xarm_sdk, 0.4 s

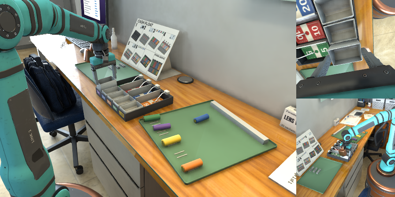R 401 440 84, 5 2 -100, -98 -20 -6, 87. Camera 198 -577 561, 34 80 -50, 92 -39 0
arm.set_servo_cartesian([400.5, 439.6, 84.2, -176.7, 0.2, -78.2])
arm.set_gripper_position(672)

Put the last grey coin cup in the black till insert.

arm.set_servo_cartesian([403.1, 442.3, 57.1, -179.9, 0.0, -78.2])
arm.set_gripper_position(595)
